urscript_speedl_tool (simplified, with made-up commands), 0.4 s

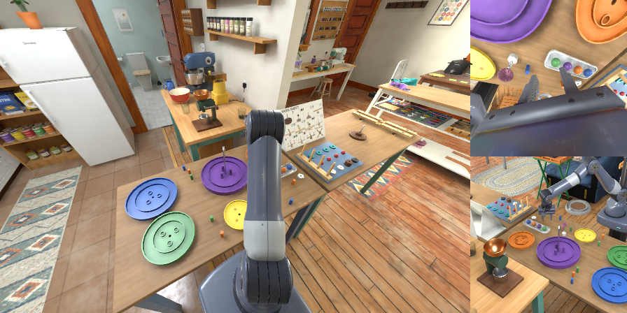R 140 588 638, 26 96 -12, 38 1 93, 45. Base. Head -30 42. Camera 749, 0 67 74, 100 0 0

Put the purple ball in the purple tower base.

speedl(in_tool([-0.129, 0.105, 0.179, -0.02, 0.06, -0.01]), a=5)
rq_move(150)
set_base([0.000, 0.000, 0.000])
set_head([0.00, 0.00])
